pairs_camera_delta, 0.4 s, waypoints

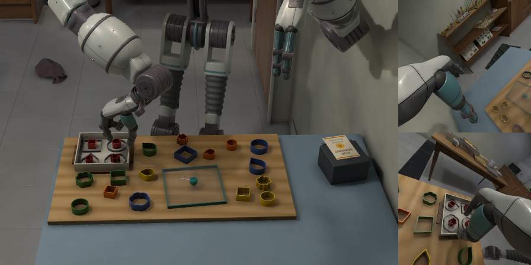R -243 17 2027, 0 78 62, -93 -23 28, 29, tips 21 24 153, 22 92 155, 9 55 93. L 213 -187 1636, -1 81 58, 27 -56 79, 119, tips 21 13 152, 30 -130 154, 6 -130 154. Base. Camera 2077, 1 -81 -58

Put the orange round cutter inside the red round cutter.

R: position x=+133 y=-15 z=+23 rotation rx=-0.3 ry=-20.5 rz=-15.8 grip=-1 thumb thumb_x=+0 thumb_y=+0 thumb_z=+0 index index_x=+0 index_y=+0 index_z=+0 middle middle_x=+0 middle_y=+0 middle_z=+0 | L: position x=-1 y=+0 z=+0 | base forward=+0 left=+0 turn_left=+0.0
